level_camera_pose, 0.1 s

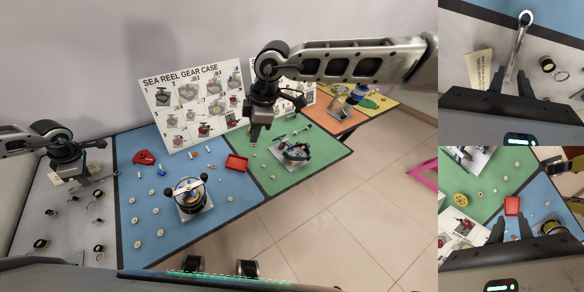R 107 324 317, 0 100 0, -9 0 -100, 28. L -469 471 243, -19 98 -10, 47 0 -88, 28. Base. Head 4 50. Camera 1306, 0 77 64, 100 0 0
R527581329500600500491500400028 L383618311481598490547500412028 B500500500 E500500

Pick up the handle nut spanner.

L383620311479597489547500412028
